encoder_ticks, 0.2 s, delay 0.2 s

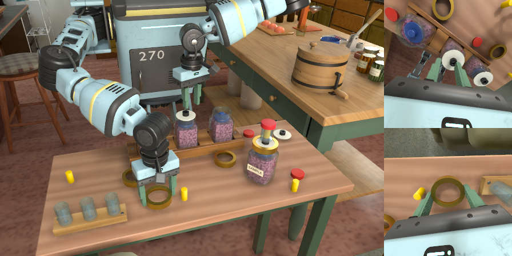R joints 109 19 -107 68 -87 72 -142, 592 -130 45, 1 0 -100, 20 -98 1, 72. L joints 135 18 -109 121 103 -69 119, 350 31 182, 0 -1 -100, 36 -93 1, 34. Torso joints 441. Base. Camera 1166 -198 627, -81 23 -54, 27 96 0
3286,2260,835,2820,1056,2866,429,72,3588,2247,806,3426,3219,1268,3398,34,441,0,0,2048

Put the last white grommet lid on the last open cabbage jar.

3352,2296,849,3026,1052,2906,396,61,3613,2448,755,3531,3187,1252,3310,37,440,0,0,2048
